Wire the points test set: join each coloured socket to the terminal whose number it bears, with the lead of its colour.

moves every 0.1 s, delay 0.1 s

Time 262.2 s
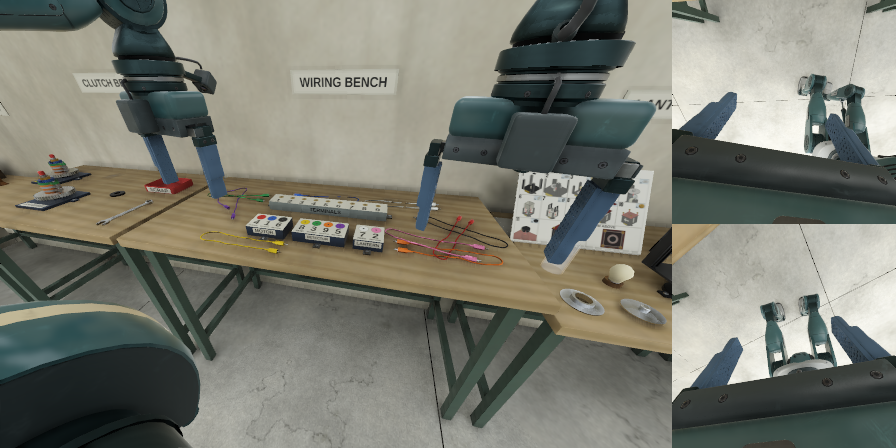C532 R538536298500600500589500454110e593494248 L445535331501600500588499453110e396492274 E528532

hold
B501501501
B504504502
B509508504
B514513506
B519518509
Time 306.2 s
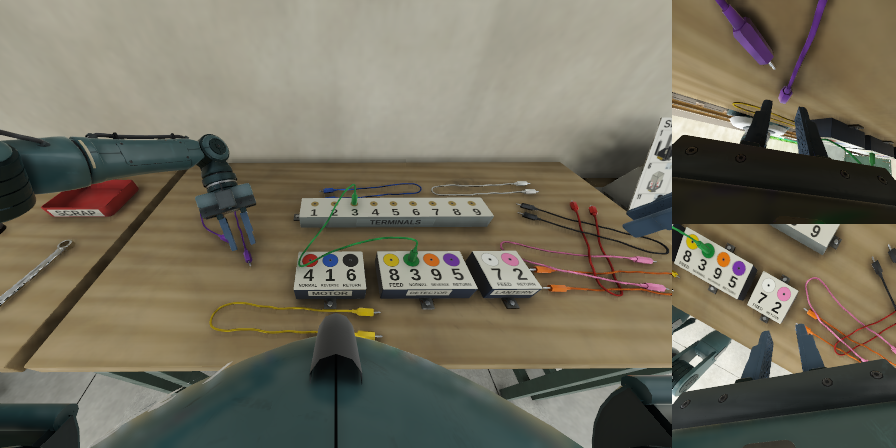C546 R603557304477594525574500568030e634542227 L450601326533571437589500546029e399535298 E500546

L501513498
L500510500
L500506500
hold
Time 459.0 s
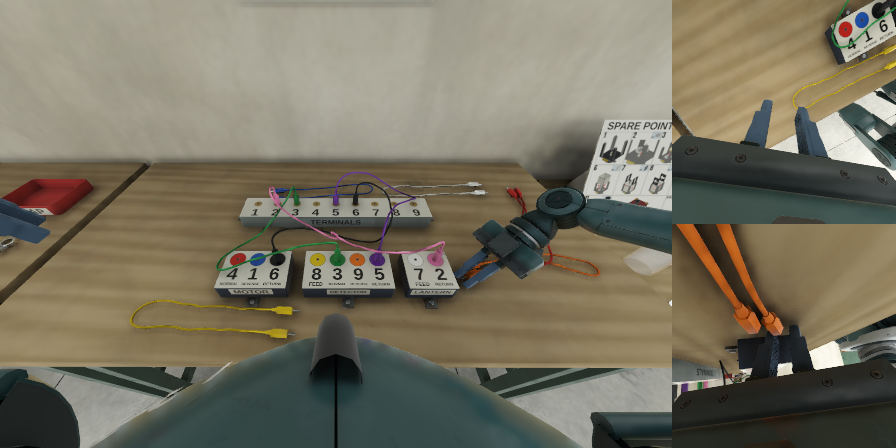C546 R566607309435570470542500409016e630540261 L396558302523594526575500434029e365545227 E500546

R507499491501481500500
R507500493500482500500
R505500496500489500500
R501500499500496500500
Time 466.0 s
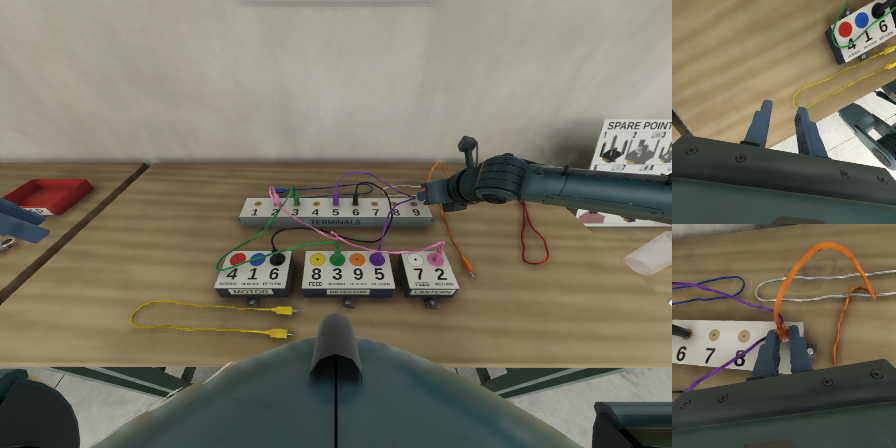C546 R555592362482570569597500526014e621534278 L396558303523594526575500434029e365545227 E500546

R475500507
R470501508
R473500507
R483500504
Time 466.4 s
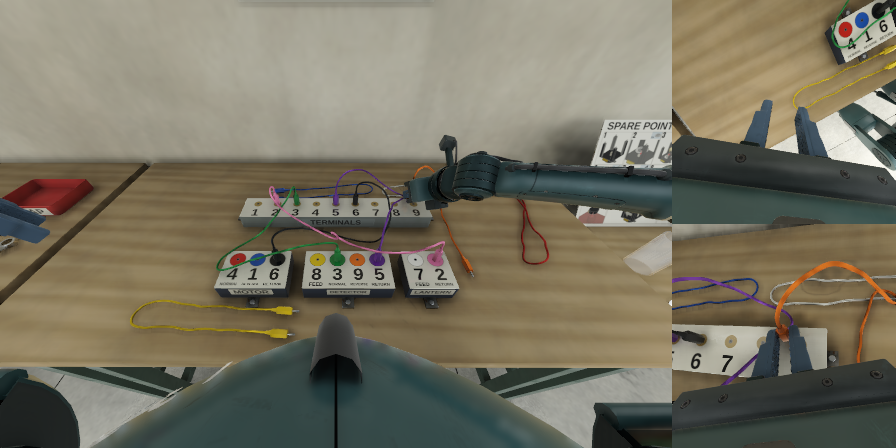C546 R544592365482570569597500525014e614535286 L396558303523594526575500434029e365545227 E500546

R496499501
R512498497
R523496494e514496483
R523497494e515496482
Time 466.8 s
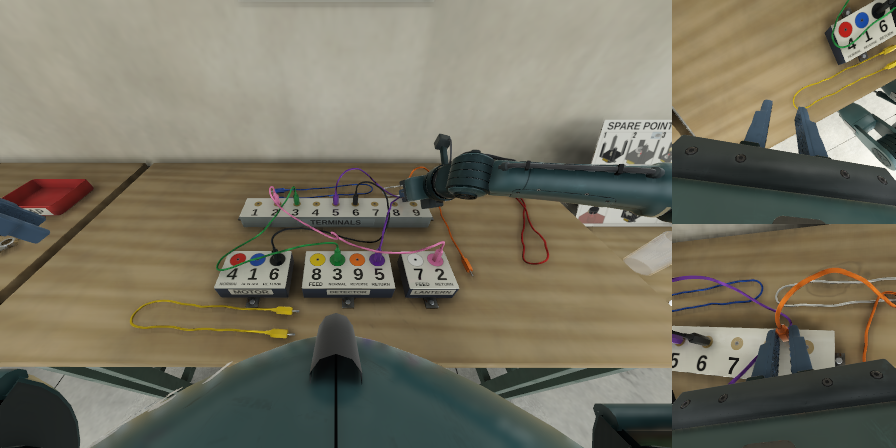C546 R547591365482570569597500525014e616534284 L396558303523594526575500434029e365545227 E500546

R516499495e509498488
R508500497
hold
hold
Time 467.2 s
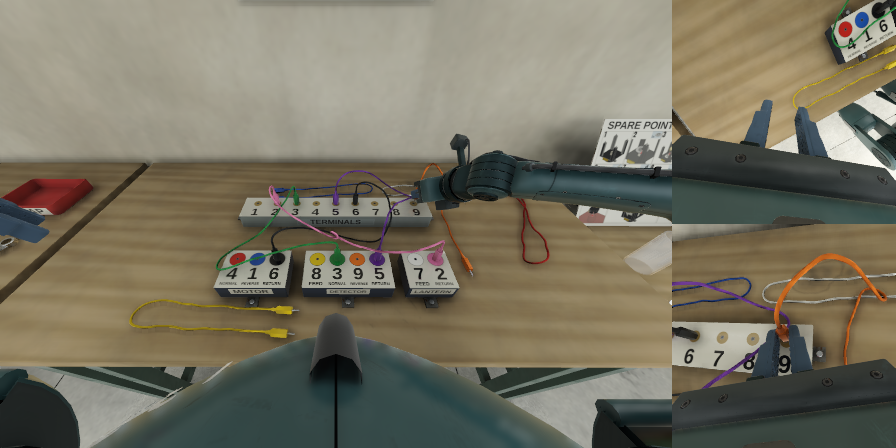C546 R552591363482570569597500526014e619533280 L396558303523594526575500434029e365545227 E500546

hold
R499502501
R499503501
R499505500
R500506500
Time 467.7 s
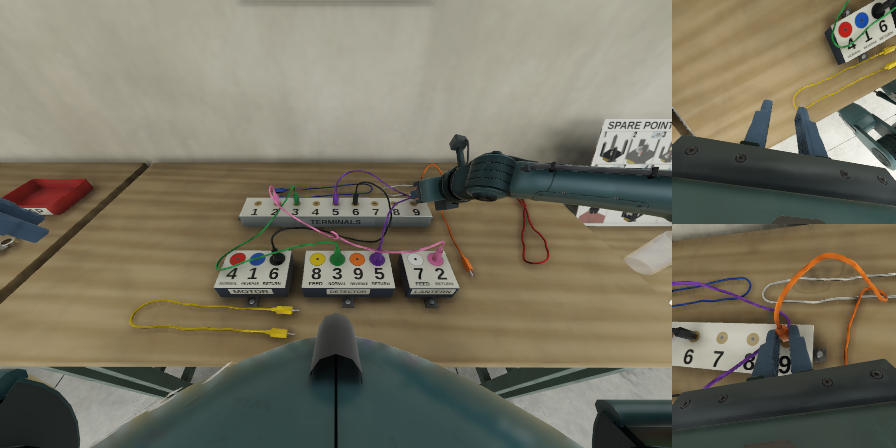C546 R551592363482570569597500525014e619534281 L396557303523594526575500434029e365545227 E500546

R500509500
R500511500
R500512500
hold
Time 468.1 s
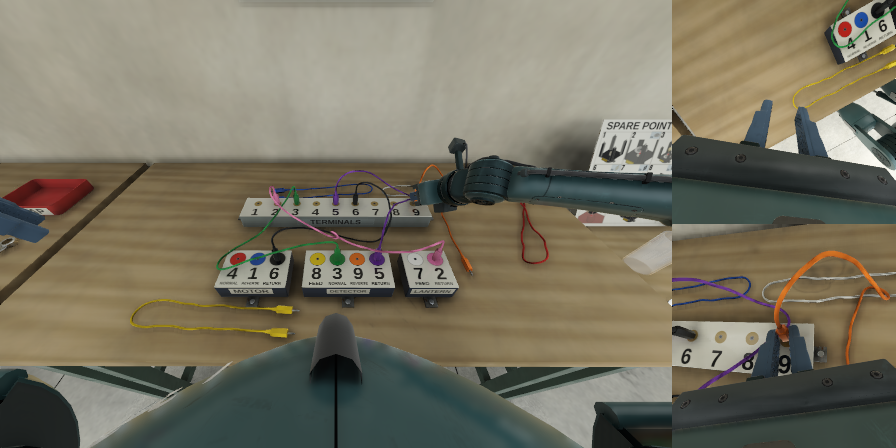C546 R551594363482570569597500526014e619535281 L396558303523594526575500434029e365545227 E500546

hold
R500507501
R500511501
R500514501
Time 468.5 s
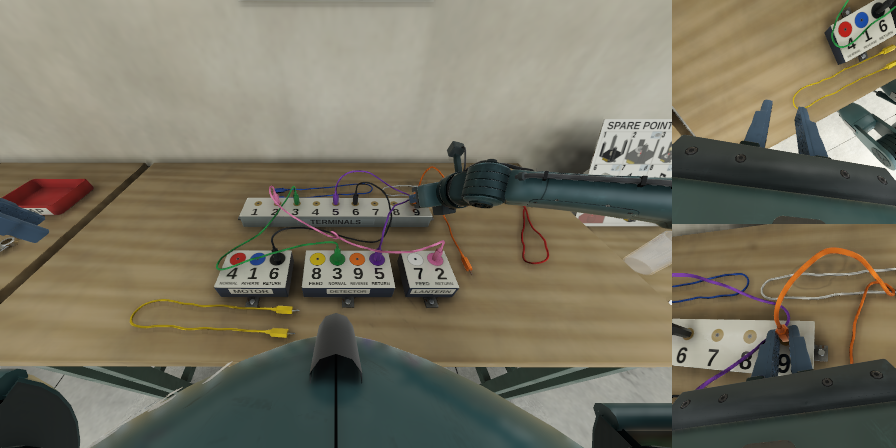C546 R551595363482570569597499526014e619536281 L396557303523594526575500434029e365545227 E500546

R500516501
hold
hold
hold
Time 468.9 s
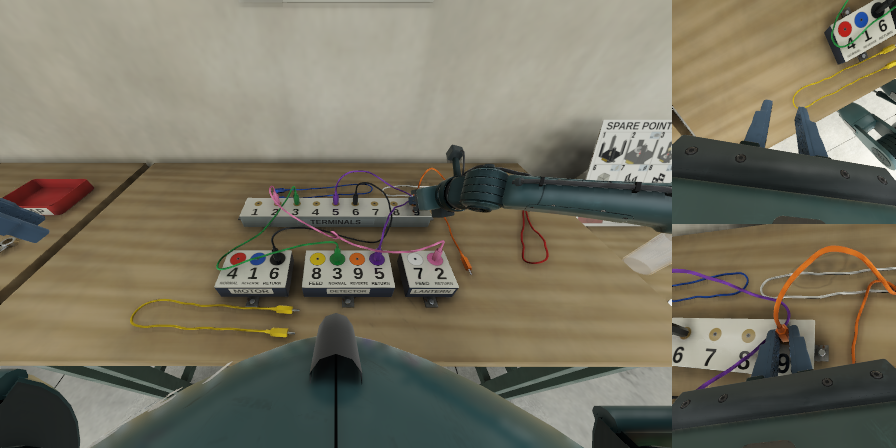C545 R551596364482569570597499526014e619537282 L396558303523594526575500434029e365545227 E500546

R501506501
R500500501
R500499501
hold
hold
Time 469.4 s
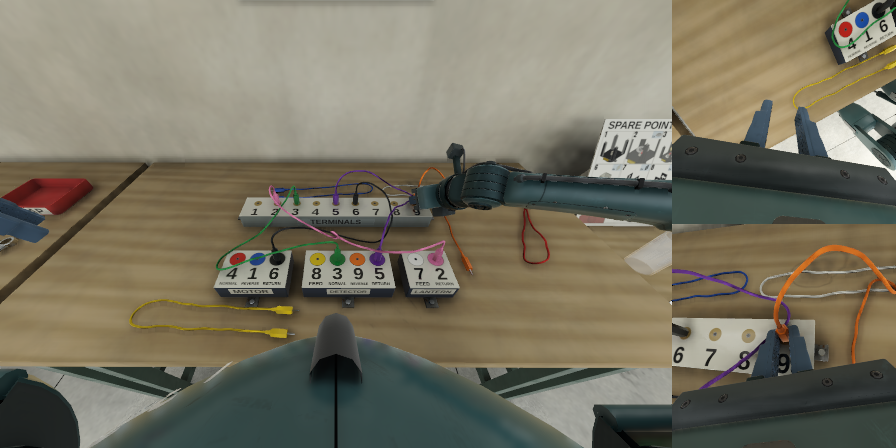C546 R551595363482570569597500526014e619536281 L396557302523594526575500434029e365545227 E500546

hold
R500499501500500500516
hold
hold
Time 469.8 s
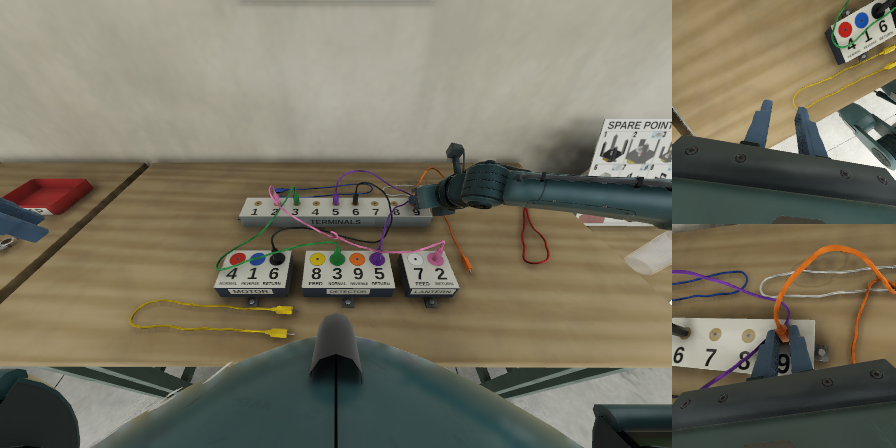C546 R551595363482570569597500526023e619536281 L396557303523594526575500434029e365545227 E500546

hold
R500499498
R502491494
R504481489499500500500
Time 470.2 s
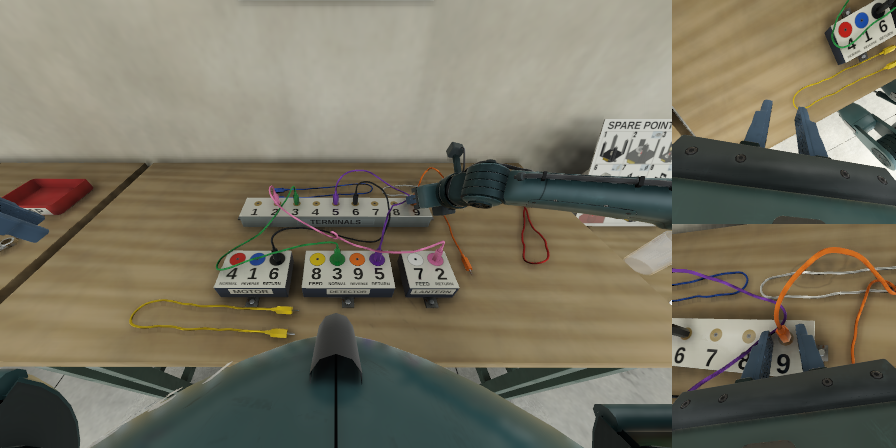C546 R551595363482571569597500526030e619536281 L396557303523594526575500434029e365545227 E500546

R505475487493501501500
R505474486486501501500e502478494
R505476486482501501500
R505478487480501501500
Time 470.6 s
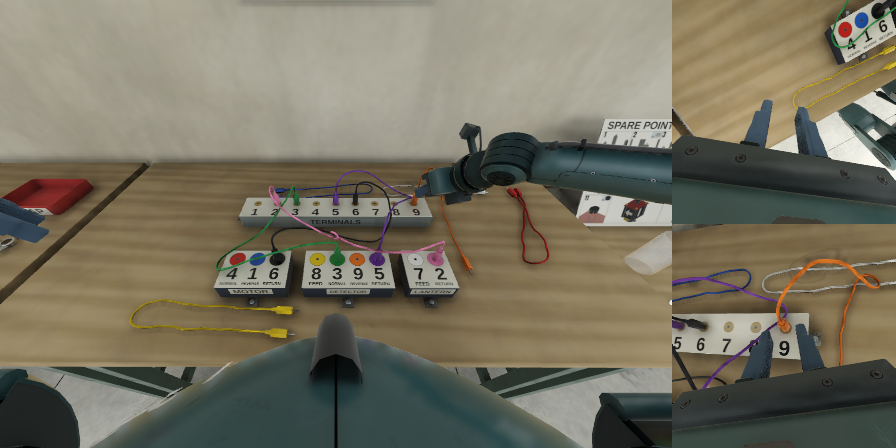C546 R554584357482581556597505524030e621528277 L396558303523594526575500434029e365545227 E500546

R506480487480501501500
R507481486480502501500
R508482485480502500500
R509482485480502500500
